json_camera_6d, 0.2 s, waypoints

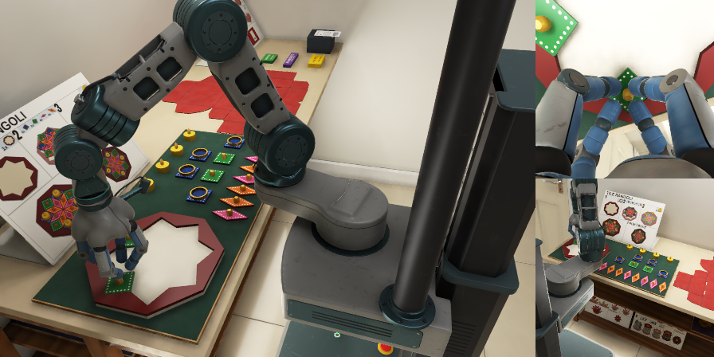R -292 167 809, 4 80 59, 8 59 -80, 19, tips 0 -19 157, 19 0 157, 0 19 157, -19 0 157. Base. Camera 665, -4 -81 -59
{"arm": {"position": [-0.292, 0.167, 0.809], "rotation": [0.996, -0.080, 0.046, 0.084, 0.589, -0.804], "gripper": 0.019, "thumb": [0.000, -0.019, 0.157], "index": [0.019, 0.000, 0.157], "middle": [0.000, 0.019, 0.157], "ring": [-0.019, 0.000, 0.157]}, "base": [0.000, 0.000, 0.000]}

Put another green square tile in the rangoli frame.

{"arm": {"position": [-0.278, 0.134, 0.831], "rotation": [0.999, -0.050, 0.005, 0.034, 0.592, -0.805], "gripper": 0.021, "thumb": [0.000, -0.020, 0.157], "index": [0.019, 0.000, 0.157], "middle": [0.000, 0.019, 0.157], "ring": [-0.020, 0.000, 0.157]}, "base": [0.000, 0.000, 0.000]}
